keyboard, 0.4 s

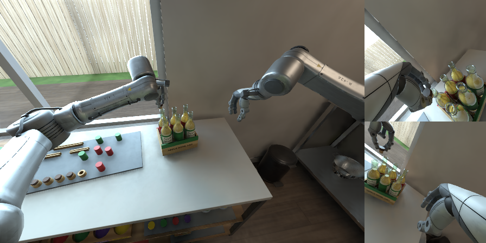R 226 356 460, 0 100 0, -17 0 99, 35, tips 14 25 134, 26 76 136, 7 77 135, -11 44 71. L -110 377 583, 0 100 3, -12 3 -99, 18, tips 16 -33 134, 27 -66 136, 7 -68 136, -11 -47 60. Base. Camera 1487, 0 65 76, 100 0 0

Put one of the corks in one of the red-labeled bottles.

L> d80 r31 w42 e6 x15
